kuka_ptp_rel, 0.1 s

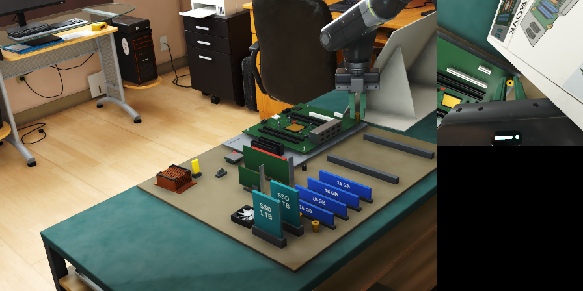R joints 17 51 70 0 59 40, 601 -233 48, -1 0 -100, -83 -55 1, 15. Torso joints 475. Base. Camera -230 970 670, 69 -58 -43, -68 -73 -10

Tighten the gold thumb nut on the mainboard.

PTP_REL {A1 0.04, A2 0.06, A3 -0.14, A4 0.09, A5 0.22, A6 10.62}
GRIP(0.0)
